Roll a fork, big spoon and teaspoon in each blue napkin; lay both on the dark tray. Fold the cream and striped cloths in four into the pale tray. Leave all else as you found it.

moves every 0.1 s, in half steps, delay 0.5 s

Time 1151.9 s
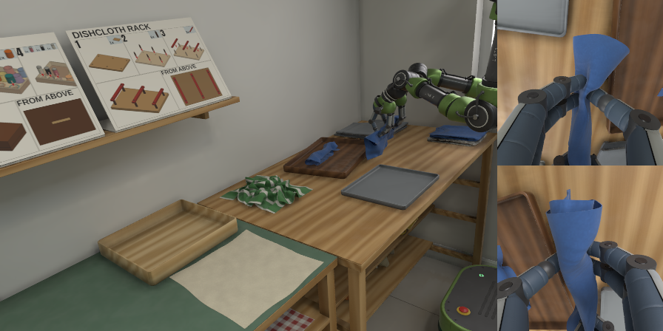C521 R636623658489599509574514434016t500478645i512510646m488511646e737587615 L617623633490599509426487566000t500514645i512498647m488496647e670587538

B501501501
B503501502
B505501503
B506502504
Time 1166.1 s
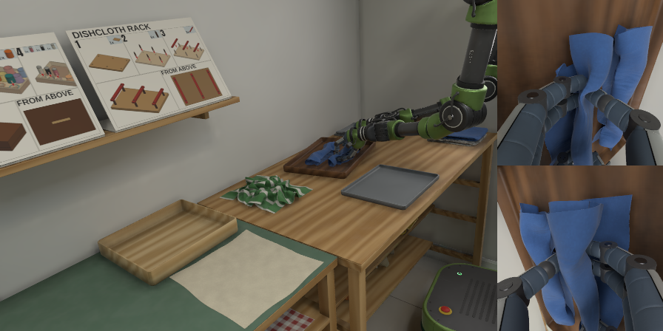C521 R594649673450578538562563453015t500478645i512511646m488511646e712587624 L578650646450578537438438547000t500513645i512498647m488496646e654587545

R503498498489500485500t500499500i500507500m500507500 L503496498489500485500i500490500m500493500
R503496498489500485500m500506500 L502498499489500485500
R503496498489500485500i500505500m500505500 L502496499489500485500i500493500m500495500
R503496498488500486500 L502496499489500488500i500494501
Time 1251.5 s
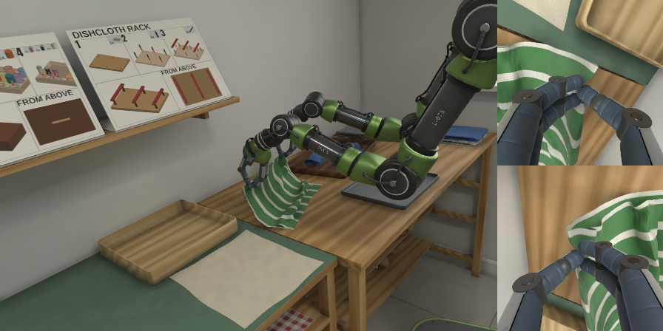C521 R514621600470594517581534453000t500495646i512507647m488506648e623600556 L483621536469594513414466539000t500506645i512495647m488494646e580600471

R489442504508500514500 L488444507507500517500
R489444504508500514500 L488444507507500517500
R487444505510500513500 L488444507506500515500
R490444506511500515500 L488444507506500515500
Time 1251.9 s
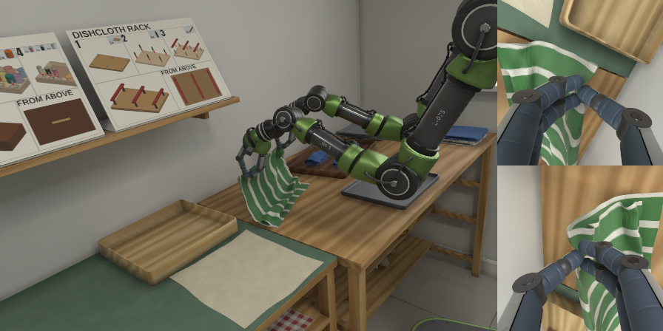C521 R513612601463591521578542454000t500495646i512507647m488506648e624600556 L481612538461591517417458537000t500506645i512495647m488494646e580600471

R490444506510500513500 L488444507506500515500
R490444506508500514500 L490444506508500514500
R490446506508500514500 L490446506508500514500
R490450506507500512500 L491450505507500512500
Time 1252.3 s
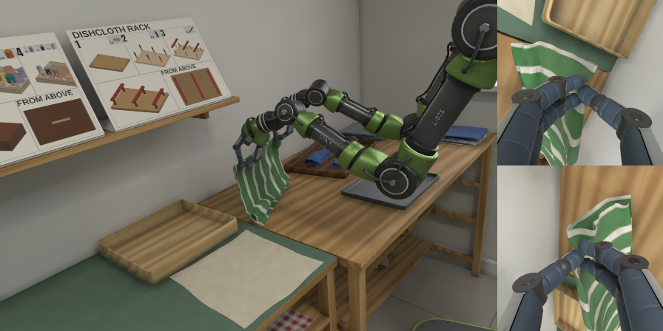C521 R511603602456586525574551456000t500495646i512507647m488506648e623600556 L479603539454586520421449535000t500506644i512495647m488494646e580600471

R491458505506500510500 L490458503504500511500
R492466502504500507500 L494466501502500508500
R497478502503500505500 L496478500
L500488500502500503500
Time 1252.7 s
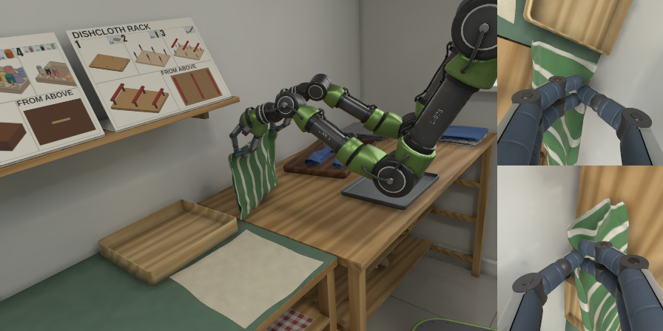C521 R508594603450581529570558459000t500495646i512507647m488506648e622600556 L477594540447581523426442533000t500506644i512495647m488494646e579599473

hold
R502498499 L502498499
hold
hold
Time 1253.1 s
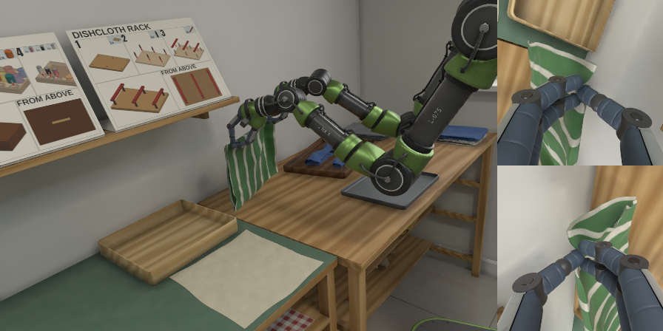C521 R506587604445577532567564461000t500495646i512507647m488506648e620599557 L475587541442577525429437532000t500506644i512495647m488494646e578598473

hold
hold
hold
hold
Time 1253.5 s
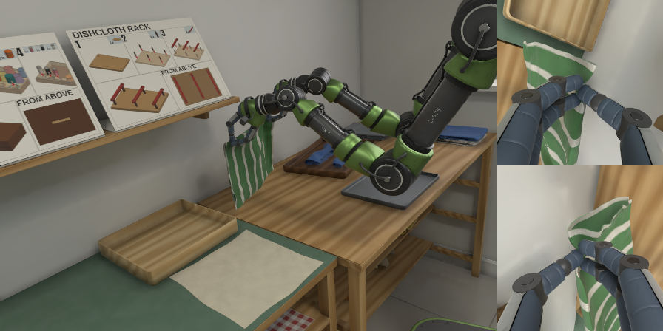C521 R506586605444576532566565462000t500495646i512507647m488506648e620599557 L474586541441576526430435531000t500506644i512495647m488494646e578598474

hold
hold
hold
hold
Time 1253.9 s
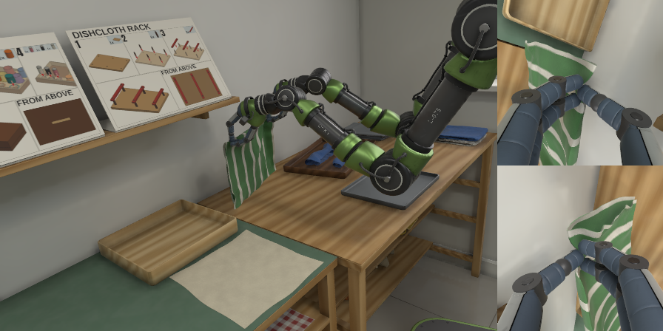C521 R506586604444576532566565462000t500495646i512507647m488506648e620599557 L474586541441576526430435531000t500506644i512495647m488494646e578598474

hold
hold
hold
hold
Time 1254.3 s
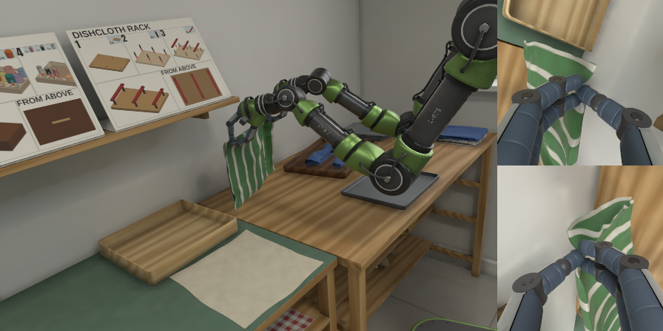C521 R506586604444576532566565462000t500495646i512507647m488506648e620599557 L474586541441576526430435531000t500506644i512495647m488494646e578598474

hold
hold
hold
R502508499 L502508499
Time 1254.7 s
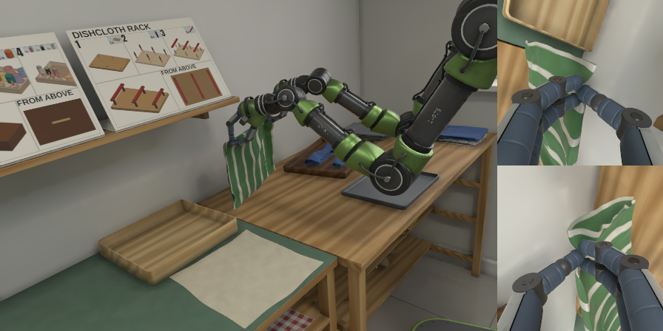C521 R506586604444576532566565462000t500495646i512507647m488506648e620599557 L474586541441576526430435531000t500506644i512495647m488494646e578598474

R503518496 L503518496
R503532496 L503532496499500498500
R504540495499500498500 L504538495
R512544493 L512542493
R521542488 L521542488
R533538481 L534538483
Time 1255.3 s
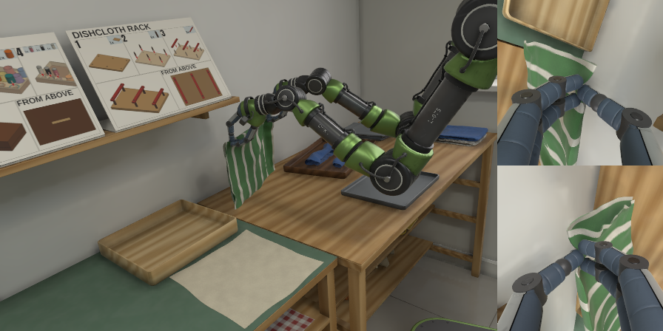C521 R506586604444576532566565462000t500495646i512507647m488506648e620599557 L474586541441576526430435531000t500506644i512495647m488494646e578598474

R542532477 L543532478
R548526475 L550526474
R550524474 L552526473
R551526476 L550526474
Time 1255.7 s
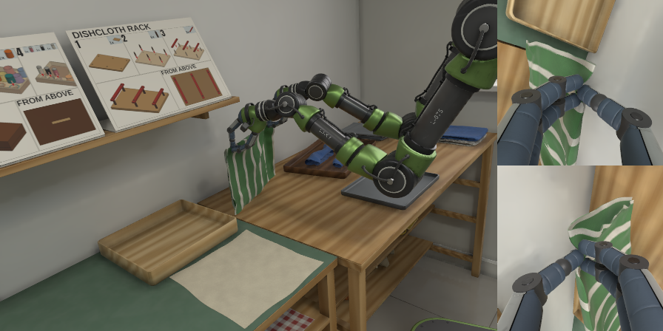C521 R506592604445577532566564461000t500495646i512507647m488506648e622600556 L475592541441577526430436532000t500506644i512495647m488494646e580599472

R548528475 L548528475
R546530476 L546530476
R546532476 L546532476
R545536477 L545536477
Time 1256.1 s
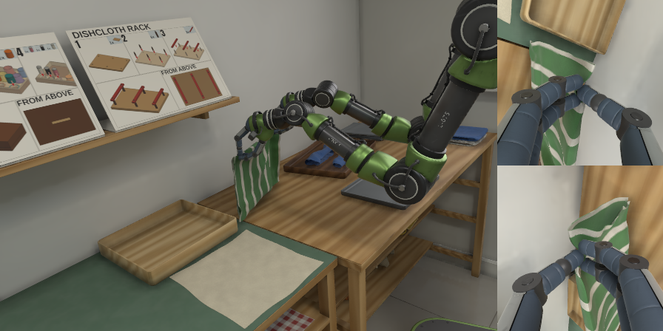C521 R512598601445577532566564461000t500495646i512507647m488506648e629603553 L480598538441577526430436532000t500506644i512495647m488494646e586603467

R543538478 L542538477
R540538478 L540538478
R541538479 L541538479
R541538479 L541540479
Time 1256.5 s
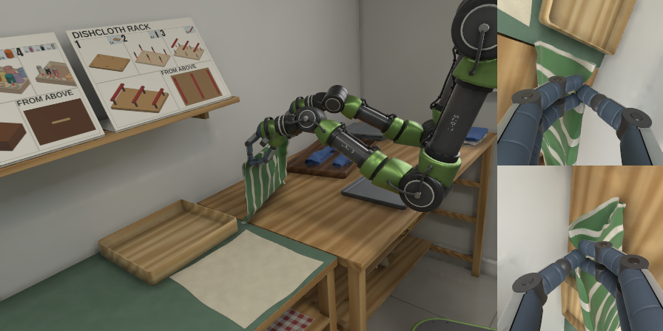C521 R520602597445577532566564461000t500495646i512507647m488506648e638606550 L488602534441577526430436532000t500506644i512495647m488494646e593606462

R541540479 L541540479
R541540479 L541540479
R541540479 L541540479
R541540479 L541540479
